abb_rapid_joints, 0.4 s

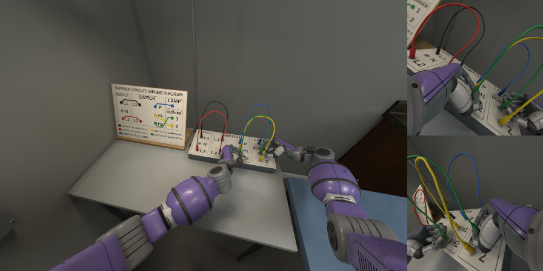R joints 37 27 11 54 90 -71 -17, 524 -287 65, 3 89 -45, 100 -3 1, 0, tips 17 35 106, 19 56 109, 6 45 62, -10 43 56. L joints 41 0 -61 76 -29 -37 132, 513 -194 70, 34 -82 -45, -92 -39 1, 1, tips 21 -35 106, 19 -56 108, 6 -45 62, -10 -43 56. Torso joints 510. Base. Head -3 44. Camera 118 -4 569, 72 -4 -69, -5 -100 0
T_ROB_R: MoveAbsJ [36.6,27.0,11.2,53.8,90.4,-70.9,-17.4], vmax, fine, tool0;
T_ROB_R: g_MoveTo 0.4;
T_ROB_R: Set_thumb [17.3,35.1,106.4];
T_ROB_R: Set_index [19.4,56.3,108.7];
T_ROB_R: Set_middle [6.5,44.8,62.4];
T_ROB_R: Set_ring [-10.1,42.8,55.6];
T_ROB_L: MoveAbsJ [41.3,0.3,-60.8,76.3,-28.6,-37.2,131.5], vmax, fine, tool0;
T_ROB_L: g_MoveTo 0.7;
T_ROB_L: Set_thumb [20.6,-35.1,106.3];
T_ROB_L: Set_index [18.6,-56.2,107.5];
T_ROB_L: Set_middle [6.4,-45.5,62.2];
T_ROB_L: Set_ring [-9.8,-42.8,55.6];
Set_torso [510.2];
Set_base [0.0,0.0,0.0];
Set_head [-3.0,44.0];

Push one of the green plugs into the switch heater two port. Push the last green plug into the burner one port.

T_ROB_R: MoveAbsJ [36.6,27.0,11.3,53.7,90.3,-71.0,-17.5], vmax, fine, tool0;
T_ROB_R: g_MoveTo 0.5;
T_ROB_R: Set_thumb [18.2,49.2,99.0];
T_ROB_R: Set_index [21.2,42.8,100.4];
T_ROB_R: Set_ring [-10.0,42.6,55.8];
T_ROB_L: MoveAbsJ [40.5,0.1,-59.5,77.9,-29.7,-36.4,132.1], vmax, fine, tool0;
T_ROB_L: g_MoveTo 0.0;
T_ROB_L: Set_thumb [16.0,-41.1,104.2];
T_ROB_L: Set_index [20.6,-47.1,102.6];
T_ROB_L: Set_middle [6.4,-44.7,62.9];
T_ROB_L: Set_ring [-9.8,-42.9,55.5];
Set_head [-2.9,43.9];
